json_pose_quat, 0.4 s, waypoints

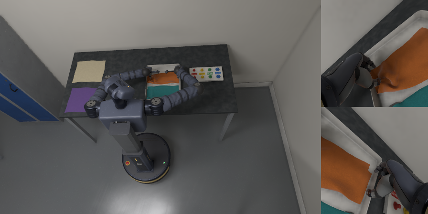R 585 -380 49, 0 -7 -100, 100 -1 0, 41, tips 15 8 125, 15 85 125, 7 43 74, -10 41 66, -21 40 59. L 581 -124 55, 0 0 -100, -100 1 0, 22, tips 15 -21 125, 15 -72 125, 6 -44 74, -10 -40 66, -21 -39 60. Base. Camera -626 -380 1734, 46 9 -88, 1 -100 -9
{"right": {"position": [0.585, -0.380, 0.049], "rotation": [0.026, 0.710, 0.703, -0.024], "gripper": 0.041, "thumb": [0.015, 0.008, 0.125], "index": [0.015, 0.085, 0.125], "middle": [0.007, 0.043, 0.074], "ring": [-0.010, 0.041, 0.066], "little": [-0.021, 0.040, 0.059]}, "left": {"position": [0.581, -0.124, 0.055], "rotation": [0.000, 0.702, -0.712, 0.001], "gripper": 0.022, "thumb": [0.015, -0.021, 0.125], "index": [0.015, -0.072, 0.125], "middle": [0.006, -0.044, 0.074], "ring": [-0.010, -0.040, 0.066], "little": [-0.021, -0.039, 0.060]}, "base": [0.000, 0.000, 0.000]}

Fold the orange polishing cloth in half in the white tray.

{"right": {"position": [0.591, -0.380, 0.049], "rotation": [0.030, 0.710, 0.703, -0.024], "gripper": 0.035, "thumb": [0.015, 0.015, 0.125], "index": [0.015, 0.078, 0.125], "middle": [0.007, 0.043, 0.073]}, "left": {"position": [0.581, -0.125, 0.054], "middle": [0.006, -0.043, 0.073]}}
